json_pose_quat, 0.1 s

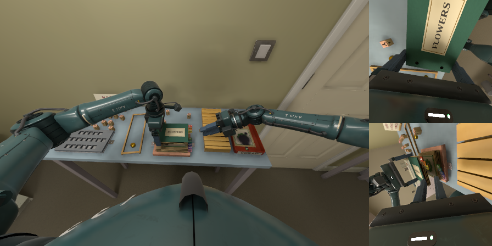R 464 -66 956, -2 87 -49, -1 -49 -87, 20. L 460 130 939, -1 0 -100, -100 -3 1, 107. Base. Head 3 46. Camera 110 4 1371, 70 3 -72, 5 -100 0
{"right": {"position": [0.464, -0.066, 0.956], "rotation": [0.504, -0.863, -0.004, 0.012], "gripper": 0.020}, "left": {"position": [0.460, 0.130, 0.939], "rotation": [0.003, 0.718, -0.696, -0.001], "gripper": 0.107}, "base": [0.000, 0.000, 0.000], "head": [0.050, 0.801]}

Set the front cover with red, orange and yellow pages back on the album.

{"right": {"rotation": [0.505, -0.863, -0.003, 0.012]}, "left": {"position": [0.460, 0.130, 0.935], "rotation": [0.003, 0.718, -0.696, 0.000], "gripper": 0.093}, "head": [0.048, 0.800]}
